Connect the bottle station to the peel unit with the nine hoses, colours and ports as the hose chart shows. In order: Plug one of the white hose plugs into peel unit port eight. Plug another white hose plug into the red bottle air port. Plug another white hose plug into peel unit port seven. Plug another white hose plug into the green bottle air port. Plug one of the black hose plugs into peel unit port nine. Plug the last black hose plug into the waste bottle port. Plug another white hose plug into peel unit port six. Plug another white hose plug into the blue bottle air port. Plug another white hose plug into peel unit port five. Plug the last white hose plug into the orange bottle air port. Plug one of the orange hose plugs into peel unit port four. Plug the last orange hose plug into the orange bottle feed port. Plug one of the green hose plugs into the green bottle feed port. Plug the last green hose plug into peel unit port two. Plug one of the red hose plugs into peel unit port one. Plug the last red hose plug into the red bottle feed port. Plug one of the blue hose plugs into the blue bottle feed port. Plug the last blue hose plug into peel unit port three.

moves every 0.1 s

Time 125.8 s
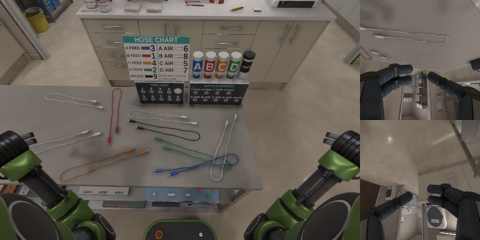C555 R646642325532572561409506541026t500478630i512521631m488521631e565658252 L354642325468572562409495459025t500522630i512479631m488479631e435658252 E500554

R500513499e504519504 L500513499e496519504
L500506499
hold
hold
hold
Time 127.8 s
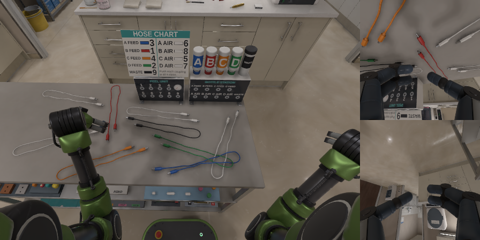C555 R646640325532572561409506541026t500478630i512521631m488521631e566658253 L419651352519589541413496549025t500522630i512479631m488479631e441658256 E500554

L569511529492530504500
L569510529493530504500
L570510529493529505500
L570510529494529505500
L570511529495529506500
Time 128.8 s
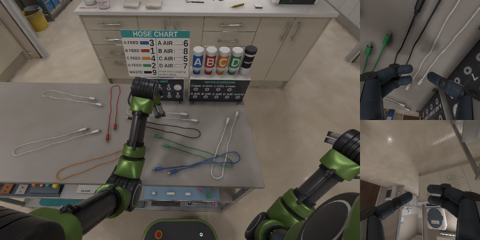C555 R646640325532572561409506541026t500478630i512521631m488521631e565658253 L481661377519598503484500599025t500522630i512479631m488479631e454650283 E500554

L564510525499526507500
L556512522500523506500
L546514518501519505500
L531517513501513503500
L518519507501508501500
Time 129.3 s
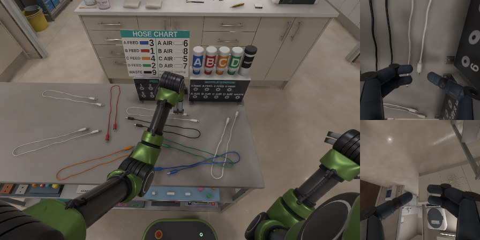C555 R646640325532572561409506541026t500478630i512521631m488521631e565658253 L501668385510599498514501599025t500522630i512479631m488479631e464642293 E500554

L507514503
hold
hold
hold
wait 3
L498499500
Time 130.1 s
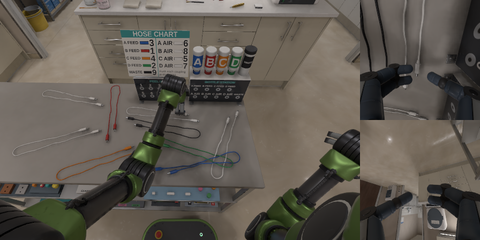C555 R646640325532572561409505541026t500478630i512521631m488521631e565658253 L503671386510599498515500599025t500522630i512479631m488479631e464642293 E500554

hold
hold
hold
L501509496500501501500t500496500i500504500m500504500
L502518494t500495498i500504499m500504499
L502523493t500497500i500503500m500503500
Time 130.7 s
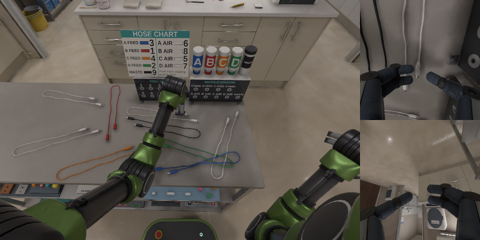C555 R646640325532572561409506541026t500478630i512521631m488521631e565658253 L503672385510600498516500599022t500520630i512480631m488480631e464643292 E500554

L501520496t500494497i500504498m500504498
L500516498t500489494i500509496m500509496
L499512499t500501501i500500501m500500501
Li500498502m500498502
L499502499
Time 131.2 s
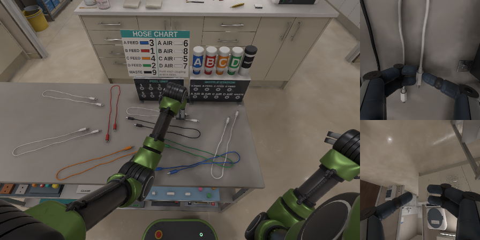C555 R646640325532572561409506541026t500478630i512521631m488521631e565658253 L503680384509600498516500599013t500515628i512485630m488485630e464644290 E500554

Lt500504502
L499500499
hold
Lt500500501i500501500m500501500
Lt500496501i500505500m500505500
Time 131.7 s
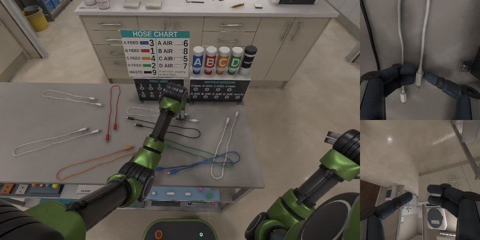C555 R646640325532572561409505541026t500478630i512521631m488521631e565658253 L503680384509600498516500599017t500518629i512483631m488483631e464644290 E500554

L499501499
L499502499t500495500i500505500m500505500
L499503498t500495500i500505500m500505500
L499504498t500501500i500505500m500500499
L499505498t500495498i500504498m500504498
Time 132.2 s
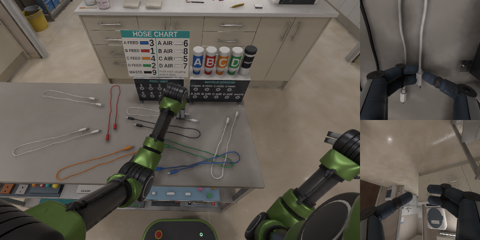C555 R646640325532572561409505541026t500478630i512521631m488521631e565658253 L504680385509600499516500599008t500513630i512489631m488488631e464644290 E500554

Lt500487492i500510494m500511494
Lt500481486i500514491m500516491
Lt500481486i500515491m500516491
hold
hold
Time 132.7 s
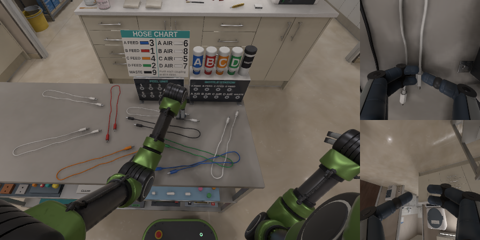C555 R646640325532572561409505541026t500478630i512521631m488521631e565658253 L504681385509600498516500599004t500511627i512490630m488488630e464644290 E500554

L498488498500499500500t500483488
L497474498499496500500
L495467498497489500500
L493473496494482500500
L491484495492475500500
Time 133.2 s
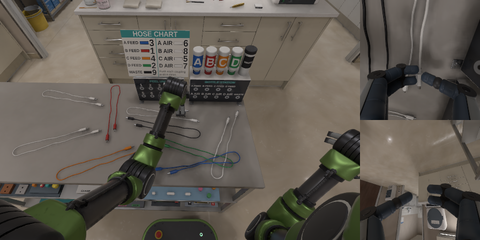C555 R646640325532572561409506541026t500478630i512521631m488521631e565658253 L502672384510599496505503600004t500511627i512490630m488488631e465643292 E500554

L489493495491470501500
L488497497492466501500
L487496499493463501500
L487496500495461502500
L486494501497461502500
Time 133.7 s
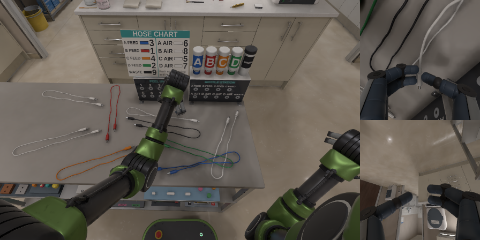C555 R646640325532572561409506541026t500478630i512521631m488521631e565658253 L497670383513599490456515588004t500511627i512490630m488488631e467639296 E500554

L485493503500461503500
L485492505502461504500
L484491506503462505500
L484491507504463506500
L484492507504465506500
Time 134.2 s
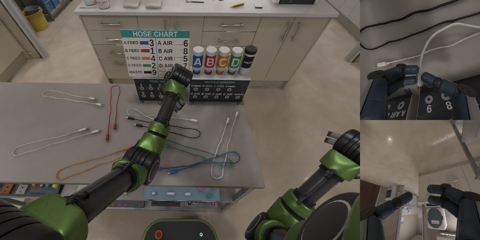C555 R646640325532572561409506541026t500478630i512521631m488521631e565658253 L491667385511599500413509549004t500511627i512490630m488488631e468635300 E500554

L484494509504468506500
L486502512503473506500
L489510517503479505500
L493518518502487503500
L496519516
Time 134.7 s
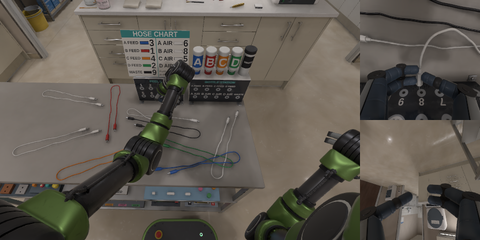C555 R646640325532572561409506541026t500478630i512521631m488521631e565658253 L486669392501600507401500512004t500511627i512490630m488488631e470629306 E500554

L498513509500498500500
hold
L499500500
hold
hold
L499499505502499500500
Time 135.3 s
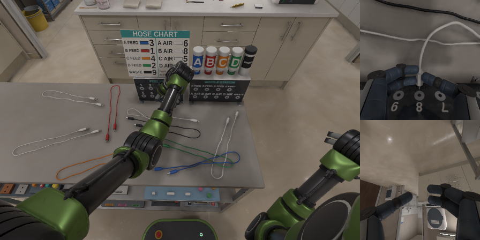C555 R646640325532572561409505541026t500478630i512521631m488521631e565658253 L485672394501600507401500511004t500511627i512490630m488488631e471627308 E500554

L500499510
L500499511502499500500
L500499509
L499499506
L499499505
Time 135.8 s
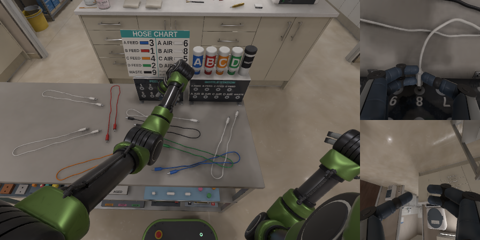C555 R646640325532572561409506541026t500478630i512521631m488521631e565658252 L485672398501600509400500509004t500511627i512490630m488488631e471623311 E500554

L499499505
L499499504
L499499502
hold
hold
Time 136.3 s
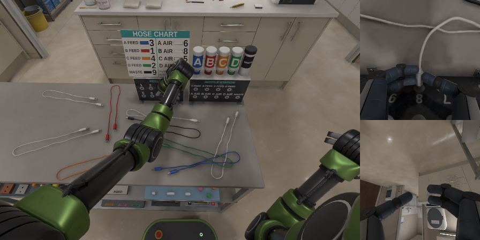C555 R646640325532572561409505541026t500478630i512521631m488521631e565658253 L485672400501600509400500509004t500511627i512490630m488488631e471622313 E500554

L499499502
L499499504
L499499508
L499499510
L499499511
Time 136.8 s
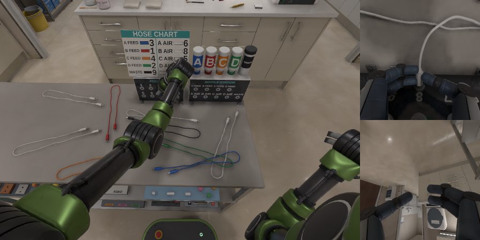C555 R646640325532572561409505541026t500478630i512521631m488521631e565658253 L485673402501600509400500509004t500510627i512490630m488488631e472620315 E500554

L499498513
L499498514
L499499511
hold
L499499509
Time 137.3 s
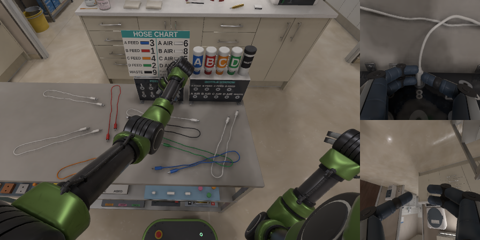C555 R646640326532572562409505541026t500478630i512521631m488521631e565658255 L486673405501600509400500510004t500510626i512489630m488488631e472616318 E500554

L499499506
L499499502
L499499498
L499499496
L499499496
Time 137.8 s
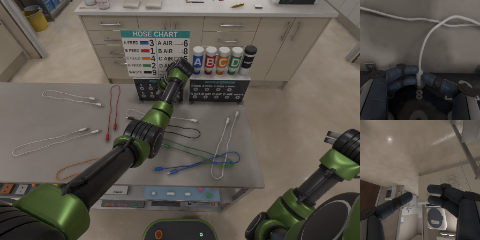C555 R646640325532572561409506541026t500478630i512521631m488521631e565658253 L485672402501600510400500509004t500510626i512490630m488488631e472619314 E500554

hold
hold
hold
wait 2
L499499498t500486491i500512492m500514492
L499498499t500497497i500503496m500504496
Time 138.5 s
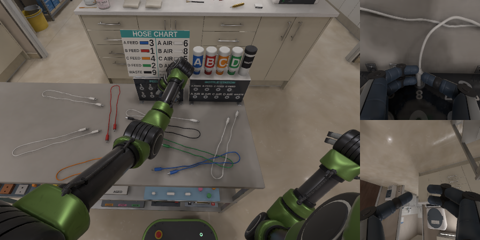C555 R646640324532572561409506541026t500478630i512521631m488521631e565658252 L485672402501600509400500509004t500510626i512490630m488488631e472620314 E500554

L499496499t500508502i500493500m500494499
L500492498t500511503i500490501m500491500
L500479494501502500500t500512503i500489501m500490500
L502467488501505500500t500507502i500493501m500494501
L506465484500512500500i500497500m500498500
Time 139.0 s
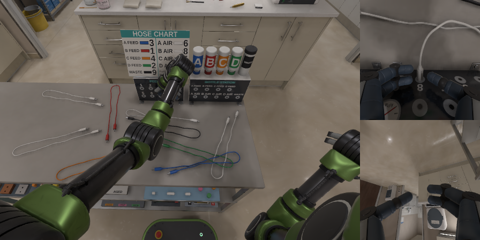C555 R646640324532572561409506541026t500478630i512521631m488521631e565658252 L486666401501600510401500512026t500522629i512479631m488479631e472621313 E500554

L512471482500520500500t500499500
L516482481500528500500t500499500
L520489480500533500500i500501500
L522494480500537500500
L523496479500539500500
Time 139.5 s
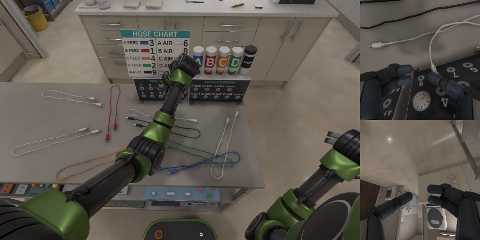C555 R646640325532572561409505541026t500478630i512521631m488521631e565658253 L493658393505600509414500550026t500522630i512479631m488479631e472630304 E500554

L523498479500540500500
L524499479500540500500
L524500479500540499500
L524500479500541499500
L524501479500541499500
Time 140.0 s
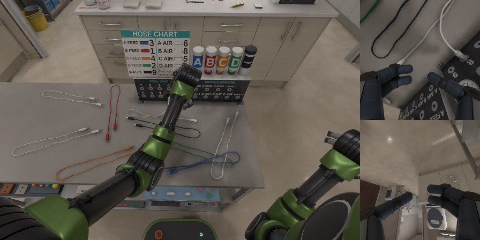C555 R646640325532572561409505541026t500478630i512521631m488521631e565658253 L504658384509600504459500591026t500522630i512479631m488479631e471638295 E500554

L524502479500540499500
L522506481500536499500
L519510483500532499500
L515521486500526500500
L511530490500519500500
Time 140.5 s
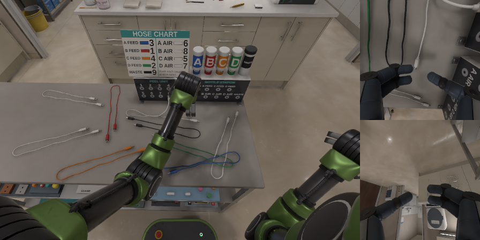C555 R646640325532572561409505541026t500478630i512521631m488521631e565658253 L514662376509600499511500599026t500522630i512479631m488479631e470642290 E500554

L506533493500511499500
L502530496500505499500
L500518498
L499509499
hold
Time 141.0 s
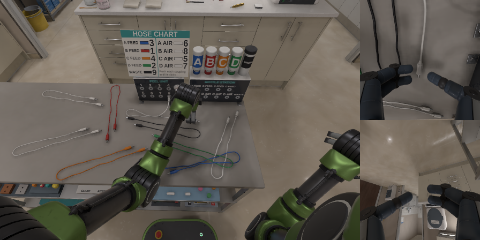C555 R646640325532572561409506541026t500478630i512521631m488521631e565658253 L516673375510600498521500598026t500522630i512479631m488479631e468645287 E500554

hold
hold
L499503499500501500500t500498500i500502500m500503500
L499509498t500496498i500503499m500503499
L499514498t500498500i500502500m500502500
L499516498501501500500t500496498i500503499m500503499
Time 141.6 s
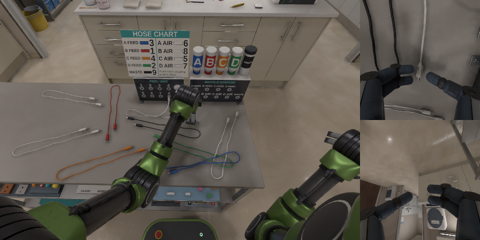C555 R646640325532572561409506541026t500478630i512521631m488521631e565658253 L516676374509600497522500598021t500519629i512481630m488481630e468645286 E500554

L499514499t500500501i500500501m500501500
L499512499
Lt500502501i500499500
hold
hold
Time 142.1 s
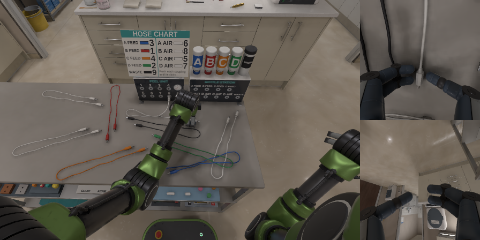C555 R646640325532572561409506541026t500478630i512521631m488521631e565658253 L516680375509600498523500597020t500519629i512482631m488482630e467646285 E500554

hold
L499500499t500496500i500504500m500504500
L499501499t500495500i500505500
L499502499t500495500m500504500
L499502499t500495500i500505500m500504500
L499503499t500496500i500505500m500504500
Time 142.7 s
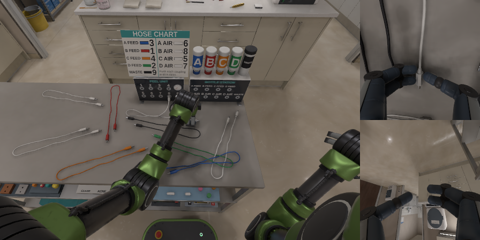C555 R646640325532572561409506541026t500478630i512521631m488521631e565658253 L516680375510600498523499597011t500514629i512486630m488486630e467646285 E500554

Lt500498500i500505500m500502500
L499504498t500501500i500500499m500501500
Lt500493496i500505497m500505497
Lt500485491i500511494m500512494
Lt500481486i500515491m500515491
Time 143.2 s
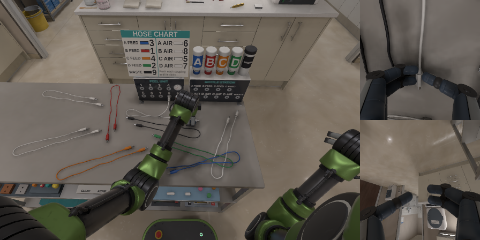C555 R646640325532572561409505541026t500478630i512521631m488521631e565658253 L516681375510600499523499597006t500512627i512489629m488488630e467646285 E500554

Lt500483487i500514492
L499500499t500483488
L499486499t500484489i500514493
L498470499499499499500
L496452500500495499500
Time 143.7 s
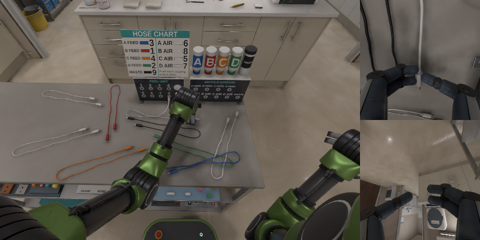C555 R646640325532572561409506541026t500478630i512521631m488521631e565658253 L516675375510599498522500598005t500510626i512489629m488488630e467646285 E500554

L492445500500490500500
L488452501500483501500
L484465502500477501500
L479480502499470500500
L476487503500466500500
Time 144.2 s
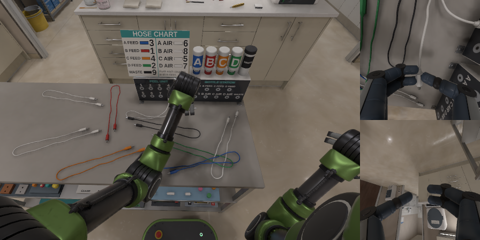C555 R646640325532572561409505541026t500478630i512521631m488521631e565658253 L510659376510599501490500600005t500510626i512489630m488488630e469643289 E500554

L474493503499463501500
L474496503499463501500
L474498504499462501500
L474499504500463501500
L475499504500464501500
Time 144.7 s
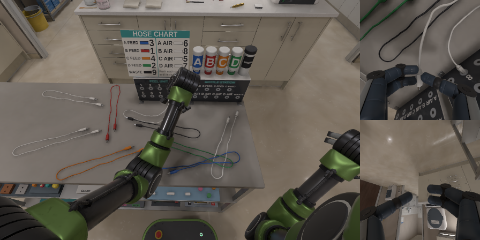C555 R646640325532572561409505541026t500478630i512521631m488521631e565658253 L499657378508600505438501578005t500510626i512489630m488488630e470641292 E500554

L477499503500467501500
L480499502500472501500
L484499501499477501500
L489499501499485500500
hold
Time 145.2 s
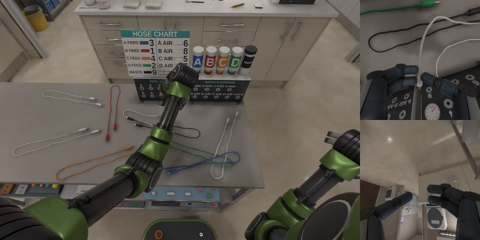C555 R646640325532572561409506541026t500478630i512521631m488521631e565658253 L491657379505600507414501551005t500510626i512489630m488488630e470639295 E500554

L497500499500498500500
hold
hold
B500499500
B500493500
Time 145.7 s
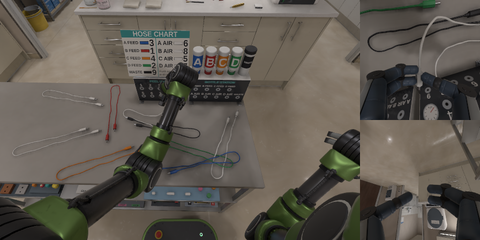C555 R646640325532572561409506541026t500478630i512521631m488521631e565658253 L491657379505600507414501550005t500510626i512489630m488488630e470639296 E500554

B500482499
B500469498
B500458497
L505499499 B500449497
B500444497
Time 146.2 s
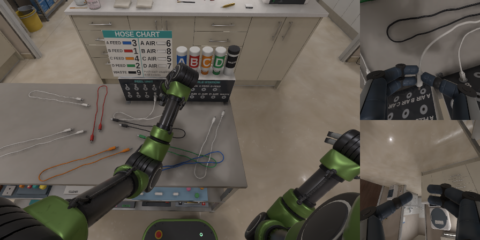C555 R646640325532572561409506541026t500478630i512521631m488521631e563658253 L492657379505600507414501550005t500510626i512489630m488488630e467638295 E500554

B500442497
B500444497
B500449497
B500457497
B499468498
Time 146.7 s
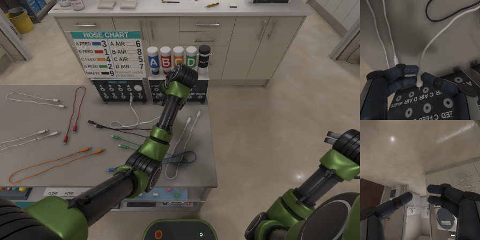C555 R645641325532572561409505541026t500478630i512521631m488521631e564658253 L490657379504600507414500550005t500510626i512489630m488488630e468639295 E500554

B500480499
hold
hold
hold
hold
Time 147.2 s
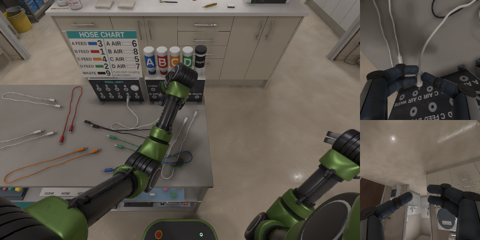C555 R645640325532572561409506541026t500478630i512521631m488521631e566658252 L491658379505600507414501550005t500510626i512489630m488488630e470639295 E500554

hold
hold
hold
hold
hold
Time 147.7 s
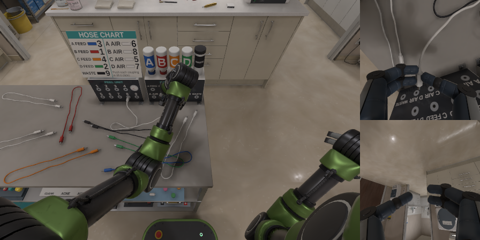C555 R646640325532572561409506541026t500478630i512521631m488521631e565658253 L491657379505600507414500550005t500510626i512489630m488488630e470638295 E500554

hold
hold
hold
L493502505500493500500
L486505510500486500500
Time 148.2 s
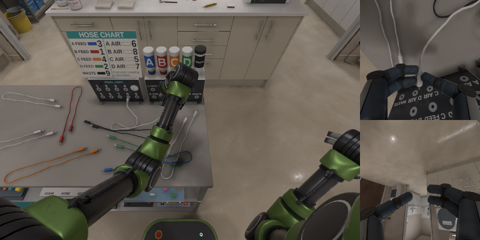C555 R646640325532572561409505541026t500478630i512521631m488521631e565658253 L490658380504600507412500547005t500510626i512489630m488488630e470638296 E500554

L480508517500479500500
L478509519500476500500
L478511520499476501500
L479512520500478501500
L485519520500484501500
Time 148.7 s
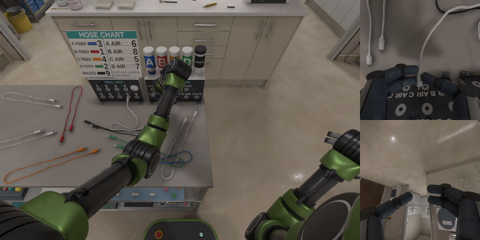C555 R646640325532572561409506541026t500478630i512521631m488521631e565658253 L482662388501600507402500518005t500510626i512489630m488488630e469632304 E500554

L490524520500490500500
L496526518
L498522514
L499513508
L499505503
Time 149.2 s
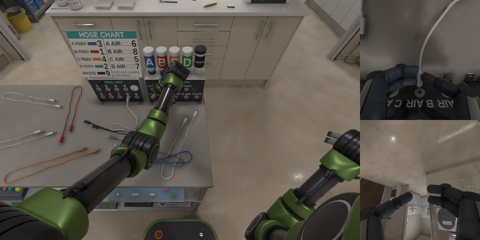C555 R646640325532572561409506541026t500478630i512521631m488521631e565658252 L480672395501600507400500509005t500510626i512489630m488488630e468627309 E500554

hold
hold
hold
L499500502501499500500
L498500506502498500500
L498499508
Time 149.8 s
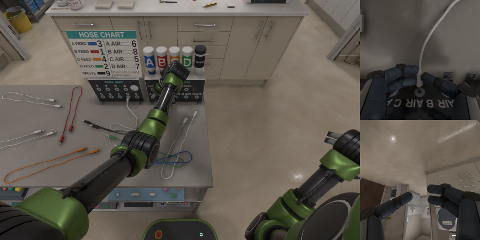C555 R646640325532572561409506541026t500478630i512521631m488521631e565658253 L480673396501600508400500508005t500510626i512489630m488488630e468627309 E500554

L498499508
L499499507
L499498507
L499499509
L499499511
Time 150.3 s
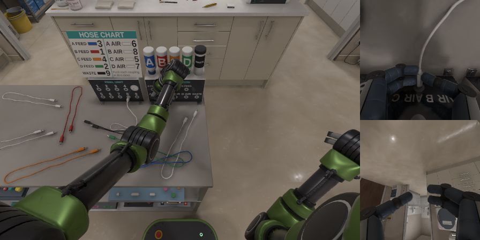C555 R646640325532572561409505541026t500478630i512521631m488521631e565658253 L480673400500600509400500507005t500510626i512489630m488488630e469623313 E500554

L499499512
L499498513
L499499513
L499499511
hold
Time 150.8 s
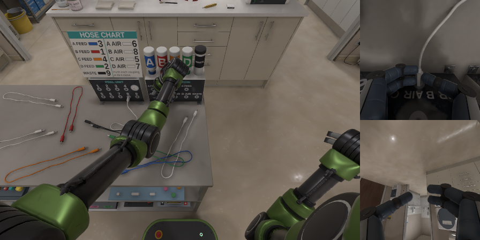C555 R646640326532572562409505541026t500478630i512521631m488521631e565658254 L480673403500600508400500507005t500510626i512489630m488488630e469620317 E500554

L499499509501500499500
L499499505
L499499501
L499499498
L499499496
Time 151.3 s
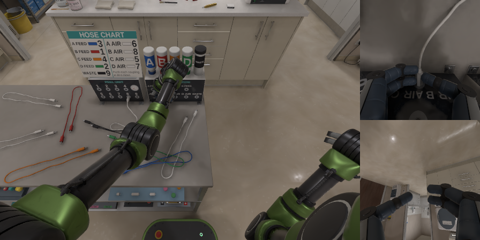C555 R646640325532572561409505541026t500478630i512521631m488521631e565658253 L480673402501600509400500507005t500510626i512489630m488488630e469622314 E500554

L499499496
hold
hold
hold
L499499499t500487491i500512493m500513493
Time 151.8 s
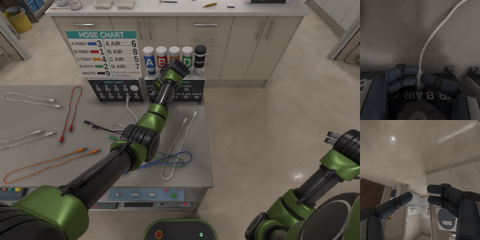C555 R646640324532572561409506541026t500478630i512521631m488521631e565658252 L480672401501600509400500507004t500510626i512489630m488488630e469623312 E500554

L499498500t500496497i500503497m500504497
L499496500t500507502i500493500m500495500
L499492499t500511503i500490501m500491501
L500479494t500512503i500489501m500491500
L503468487500502500500t500508502i500494501m500494501
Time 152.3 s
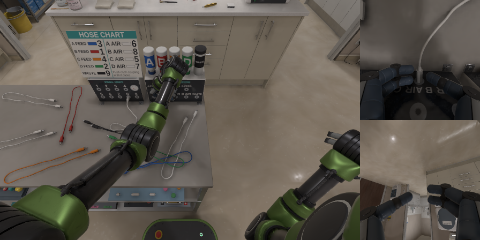C555 R646640325532572561409506541026t500478630i512521631m488521631e565658252 L480670401501600509400500507021t500520629i512481630m488481630e469622313 E500554

L514463476500506500500t500503501m500498500
L527467465500511500500
L540478455501515500500
L548490450501518500500
L549502451501519500500
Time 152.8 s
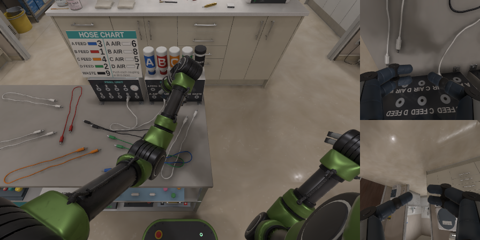C555 R646640325532572561409505541026t500478630i512521631m488521631e565658253 L495658384503599510404500527027t500523630i512479631m488479630e473631303 E500554

L544511455499517500500
L532523467499512500500
L519533480499507500500
L508535491
L502530497
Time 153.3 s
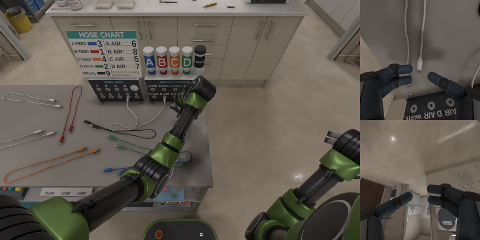C555 R646640325532572561409505541026t500478630i512521631m488521631e565658253 L506668373504600509408500540027t500523630i512479631m488479630e476639292 E500554

L499518498
L499508499
L499501499
hold
hold
L499504499500501500500t500498499i500501500m500501500
